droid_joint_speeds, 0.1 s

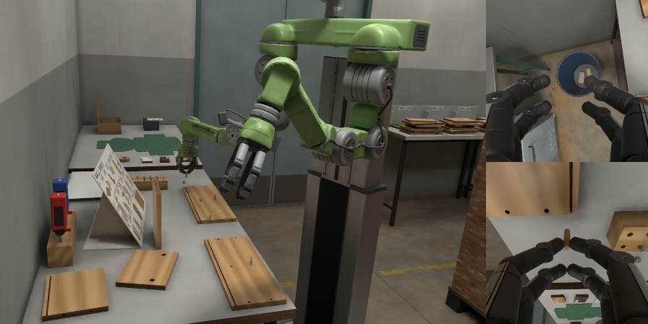R joints 81 1 47 45 13 -86 -34, 120 -746 99, -14 -38 -92, 94 -35 0, 5, tips 18 -10 146, 18 10 146, -18 7 145, -18 -9 145. L joints 10 -7 89 51 47 -129 94, 598 289 413, 49 9 -87, -45 -83 -34, 40, tips 18 28 147, 18 -28 147, -18 -27 147, -18 28 147. Torso joints 780. Base. Camera 1080 939 704, -59 -76 -28, -80 60 6

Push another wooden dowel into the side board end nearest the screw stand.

[0.14, -0.19, -0.16, 0.12, -0.21, 0.41, -0.23, 1.00, 0.000, 0.000, 0.000, 0.000, 0.000, 0.000, 0.000, 0.000, 0.000, 0.000, 0.000, 0.000, 0.00, 0.00, 0.00, 0.00, 0.00, 0.00, 0.00, 0.69, 0.000, 0.000, 0.000, 0.000, 0.000, 0.000, 0.000, 0.000, 0.000, 0.000, 0.000, 0.000, 0.000, 0.000, 0.000, 0.00]
